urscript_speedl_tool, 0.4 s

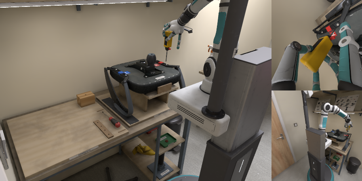R 233 328 1446, -39 74 55, -81 2 -59, 40, tips 0 -31 145, 96 -31 142, 17 21 146, -18 20 146, -89 -29 145. Base. Camera 791, 1 46 89, 100 -2 0

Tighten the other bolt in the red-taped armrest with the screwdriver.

speedl(in_tool([0.008, -0.007, 0.005, 0.00, 0.00, 0.00]), a=5)
rq_move(214)
set_thumb([0.000, 0.000, 0.000])
set_index([0.000, 0.000, 0.000])
set_middle([0.000, 0.000, 0.000])
set_ring([0.000, 0.000, 0.000])
set_little([0.000, 0.000, 0.000])
set_base([0.000, 0.000, 0.000])
